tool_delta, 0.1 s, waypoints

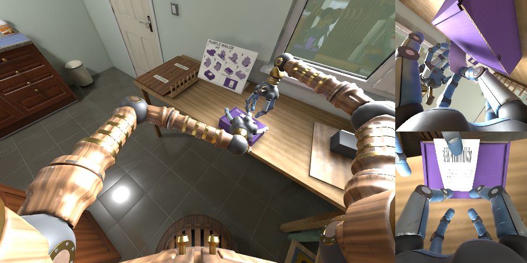R 343 619 629, -25 94 -23, 1 24 97, 60, tips 0 -40 179, 40 0 179, 0 40 179, -39 0 179. L 262 590 542, 40 38 84, -30 91 -28, 0, tips 0 6 178, 115 0 177, 0 -9 178, -116 0 176. Base. Head 0 52. Camera 1558, 0 79 61, 100 0 0

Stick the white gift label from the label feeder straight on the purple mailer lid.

R531459501501501500502t500500500i501500500m500500500r499500500 L503518506499500500500t500491495i501500500m500514491r500500500 B500500500 E500500
